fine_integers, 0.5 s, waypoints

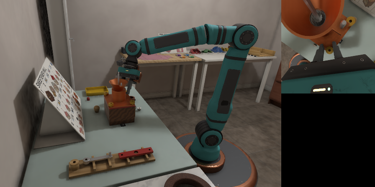R 548 -194 116, 34 24 -91, 58 -81 0, 28. Base. Camera 957 651 506, -47 -79 -39, -87 50 4
54798,-19450,11551,-28075,-9018,-6103,2813,0,0,0

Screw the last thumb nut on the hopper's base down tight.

54470,-20384,11647,-27987,-9105,-6151,2778,3,-15,-2
